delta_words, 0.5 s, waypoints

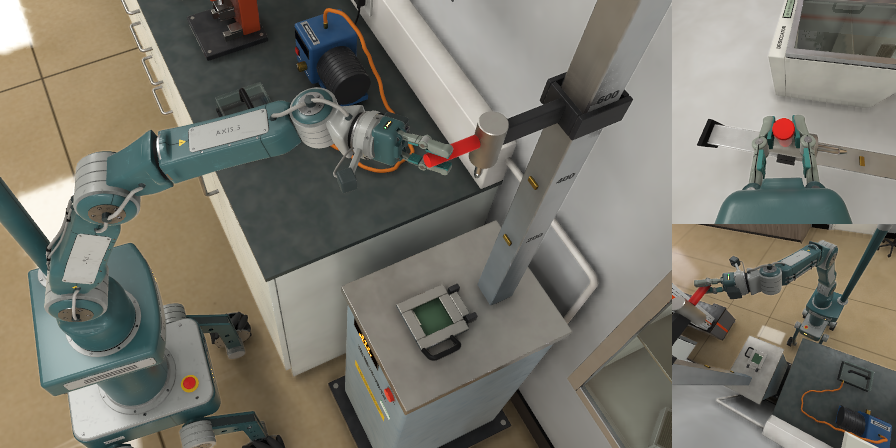R 144 750 539, 86 -16 -48, 8 98 -19, 19. Base. Camera 1439, 0 86 50, 100 0 0

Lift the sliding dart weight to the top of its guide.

R up 43 near 1 tipright 1 close 19 B500500500
